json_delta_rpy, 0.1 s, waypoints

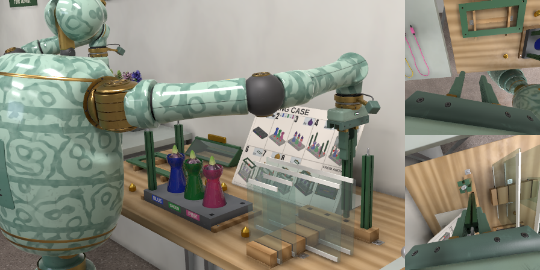R 573 -495 213, 0 0 -100, -100 3 0, 20. L 402 408 317, 0 0 -100, -34 -94 0, 34. Base. Camera -521 -1230 600, 62 74 -24, 76 -65 -5

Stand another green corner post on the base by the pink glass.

{"right": {"position": {"x": -5.2, "y": 14.6, "z": 41.3}, "rotation": {"roll": 0.0, "pitch": -0.1, "yaw": 0.0}, "grip": 0.00}, "left": {"position": {"x": 0.0, "y": 0.4, "z": -0.1}}, "base": {"forward": -0.4, "left": -0.4, "turn_left": 0.0}}
